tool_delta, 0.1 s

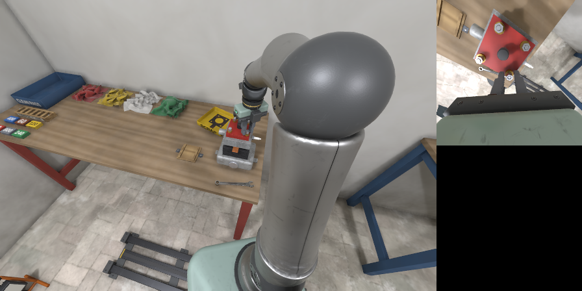R 114 460 488, 0 100 0, 93 -1 37, 21. Head -10 48. Camera 680, 0 75 66, 100 0 0

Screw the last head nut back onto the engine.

R500500500500500485500 E499500
